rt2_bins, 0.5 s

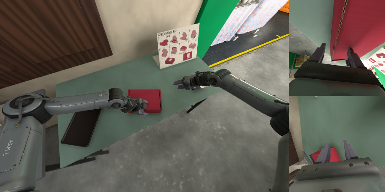R 652 -253 105, 33 53 -78, -23 -76 -61, 44. L 473 -9 86, 23 -47 -85, 97 1 26, 70. Base. Head 0 62. Camera 224 0 732, 47 0 -88, 0 -100 0

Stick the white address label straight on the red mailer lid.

0 115 35 135 172 129 85 137 164 154 168 135 144 130 173 128 128 128 128 128
